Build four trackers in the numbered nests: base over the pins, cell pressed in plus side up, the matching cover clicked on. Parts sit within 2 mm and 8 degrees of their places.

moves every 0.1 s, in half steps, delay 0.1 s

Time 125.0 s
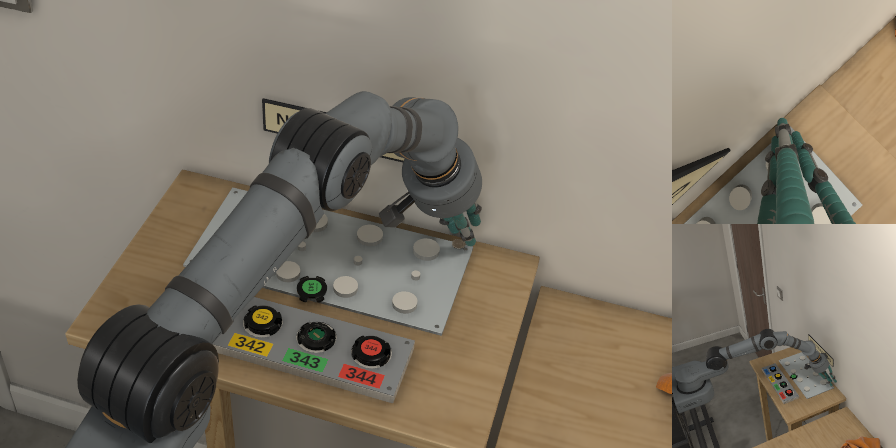C543 R551763530529589535591485462019e497674461

R475500510519514542500
R478502510516512537500
R484506511512508531500
R495510518505504518500
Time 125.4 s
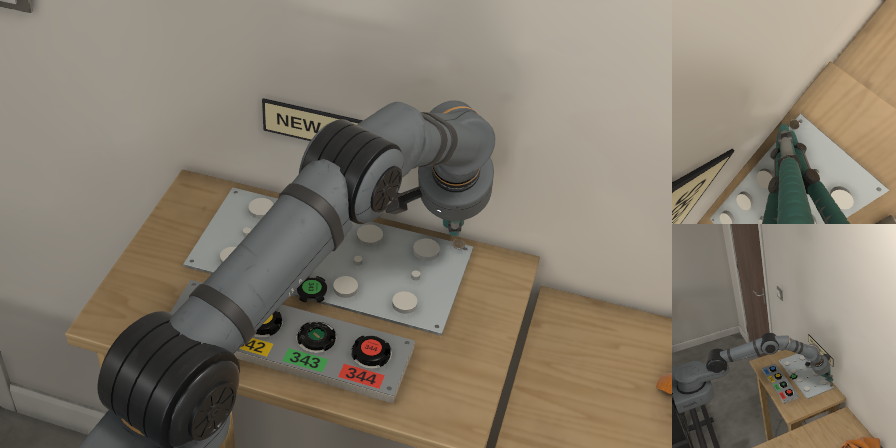C543 R546762532507589545586518452002e506677457

R507514524
R505520518
R502522506
R499518503
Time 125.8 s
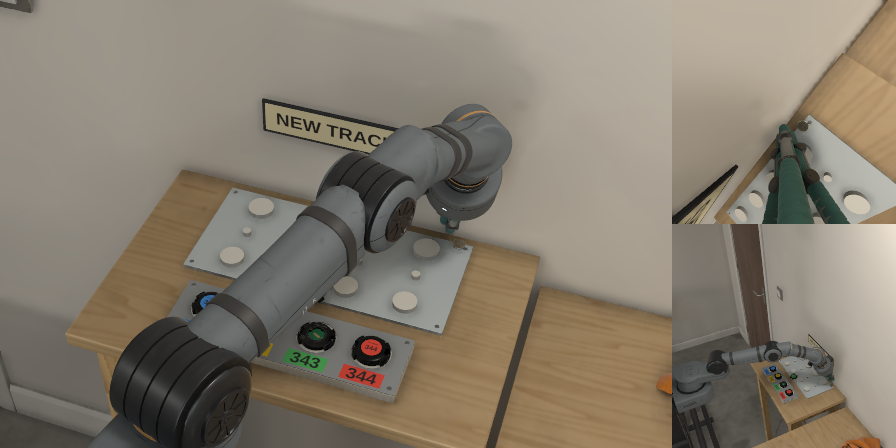C543 R546765536502589546584523451002e508686457

R500520500
R508514494
R514508485
R516502481
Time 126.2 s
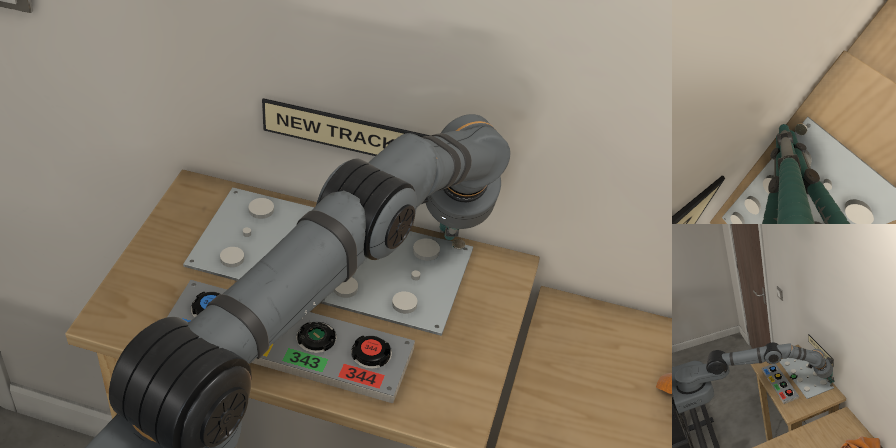C543 R547769535503589546584523451002e509688457

R514500481
R511500488500502500500
hold
hold
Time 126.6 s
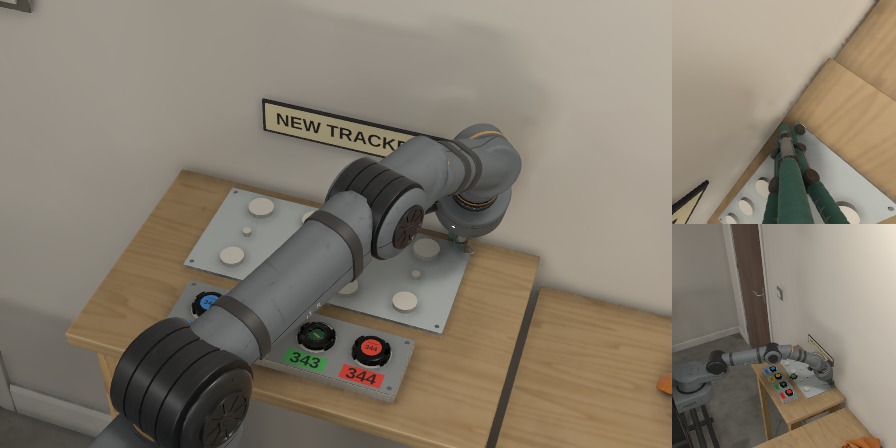C543 R550769532503588547584524451002e511686455

hold
R500482500500500500528
R502470499498498497500
R508476494492494481500
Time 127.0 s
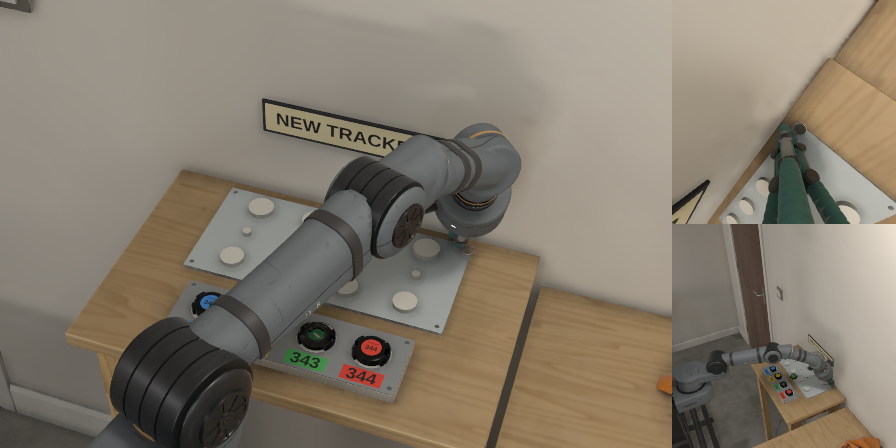C543 R550768532503588547584524451002e510684455

R512492489485488464500
R515498487480486453500
R516500489478486454500
R513502491479488463500
